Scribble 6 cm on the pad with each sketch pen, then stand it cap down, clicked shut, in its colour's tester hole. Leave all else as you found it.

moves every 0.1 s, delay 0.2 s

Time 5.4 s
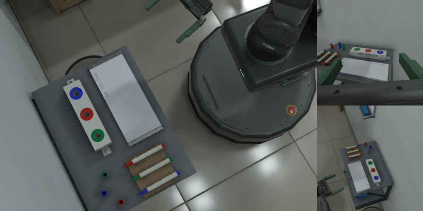C576 R500748367427513433432491573110e590662383

hold
B500502500
B500508500
B499517500
B499526500
B499534500
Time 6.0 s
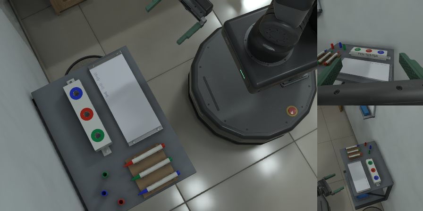C576 R500748366427513433432491573110e591662382

B498542500
B498548500
B498554501
B498559501
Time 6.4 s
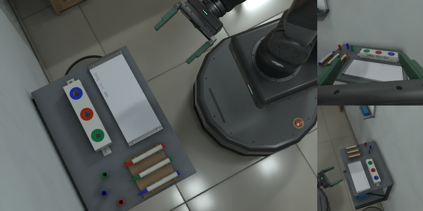C576 R507748351427513433432491573110e597662369

B497563500
B497566500
B497568500
B498570500
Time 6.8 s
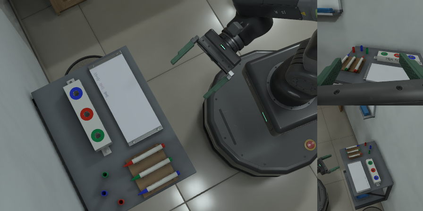C576 R518748326427513433432491573110e607662346

B498570500
B497568501
B497566501
B498563500
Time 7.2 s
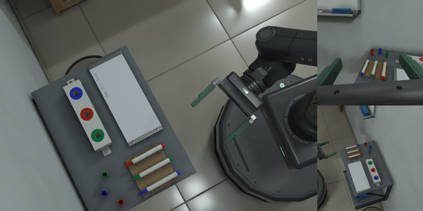C576 R531748298427513433432491572110e620662318

B498559500
B498553500
B498547500
B498541500
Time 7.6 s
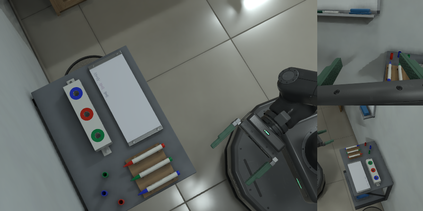C576 R542748273427513433432491572110e632662292

B498534500
B499526500
B500517500
B500508500
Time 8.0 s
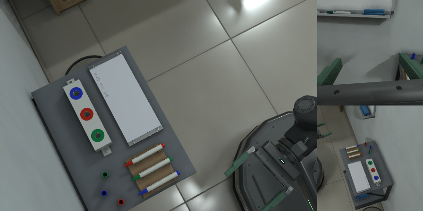C576 R550748257427513433432491572110e640662273

hold
hold
hold
hold
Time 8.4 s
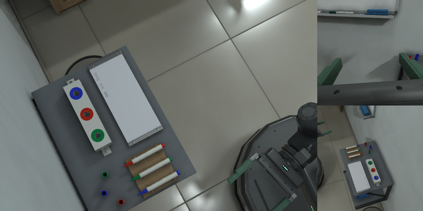C576 R550748255427513433432491572110e641662271

R496503501508499504496
R491506503517498509488
R485509505526497514500
R481512507533496518479
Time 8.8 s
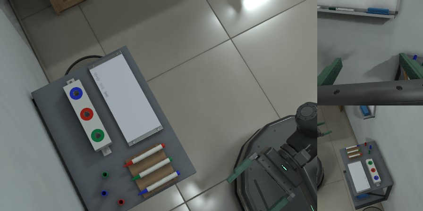C576 R549749256427517434432478569110e640662272

R479514508538493519500
R478515508540491520490
R478515509541490520500
R478515509541488518491
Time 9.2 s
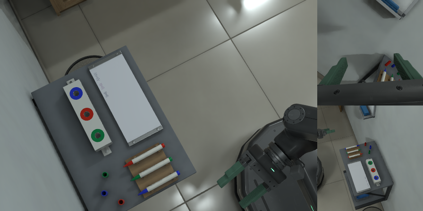C576 R539755259427530439441428536079e636662274

R479514508540486517500
R479515509540484517491
R479515509540483516500
R478515509539481514491
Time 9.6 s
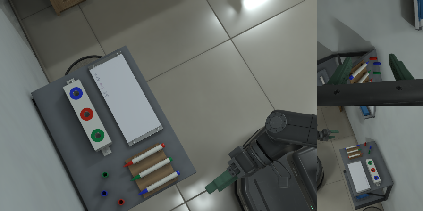C576 R530762263428545447463411474061e629663275

R478514509539479513500
R479514509538478512490
R480514508537477511500
R480514508536475510492
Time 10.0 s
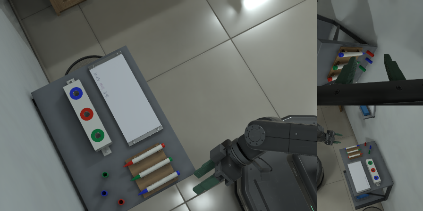C576 R521768267432558455493433426042e623663276

R480513509533475509500
R482512508529477507497
R487509506523482505500
R492506504515487503500
